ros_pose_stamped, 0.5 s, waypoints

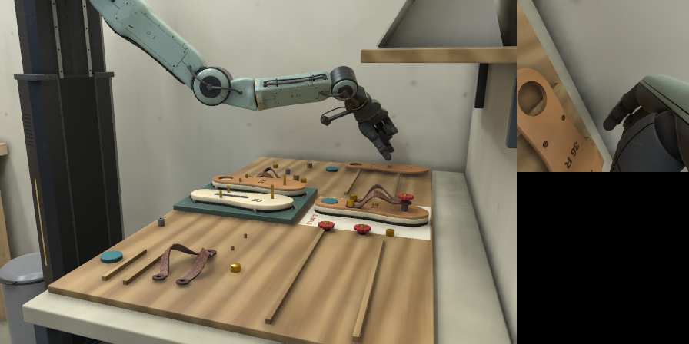R 663 539 73, 54 21 -82, -35 94 1, 54, tips 20 6 149, 19 106 150, 8 52 89, -13 49 79. Base. Camera 1212 -689 343, -63 74 -25, 76 65 0
pose: {position: {x: 0.6627, y: 0.5392, z: 0.0731}, orientation: {x: -0.166, y: 0.939, z: 0.058, w: 0.297}}
gripper: {position: 0.0541}
thumb: {thumb_x: 0.0197, thumb_y: 0.0060, thumb_z: 0.1487}
index: {index_x: 0.0194, index_y: 0.1062, index_z: 0.1498}
middle: {middle_x: 0.0083, middle_y: 0.0522, middle_z: 0.0893}
ring: {ring_x: -0.0135, ring_y: 0.0486, ring_z: 0.0795}
base: {forward: 0.0000, left: 0.0000, turn_left: 0.000}

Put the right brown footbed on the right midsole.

pose: {position: {x: 0.6664, y: 0.5381, z: 0.0346}, orientation: {x: -0.168, y: 0.939, z: 0.052, w: 0.296}}
gripper: {position: 0.0543}
thumb: {thumb_x: 0.0197, thumb_y: 0.0069, thumb_z: 0.1487}
index: {index_x: 0.0195, index_y: 0.1058, index_z: 0.1498}
middle: {middle_x: 0.0083, middle_y: 0.0523, middle_z: 0.0889}
ring: {ring_x: -0.0135, ring_y: 0.0486, ring_z: 0.0796}
